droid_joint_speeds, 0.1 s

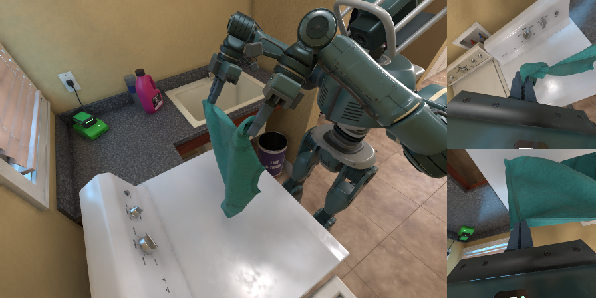R joints 123 35 -92 91 -89 90 -121, 541 -155 1337, 52 -1 -85, 5 100 2, 2. L joints 112 21 -69 81 -108 102 13, 559 91 1392, 62 1 -78, -52 -74 -42, 3. Torso joints 503. Base. Camera 761 367 1686, -29 -64 -71, -87 48 -8

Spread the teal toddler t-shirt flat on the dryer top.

[0.03, -0.04, 0.01, -0.10, 0.03, 0.04, -0.07, 1.00, 0.11, -0.01, -0.09, -0.07, 0.11, -0.04, -0.02, 0.95, -0.007, 0.000, 0.000, 0.00]
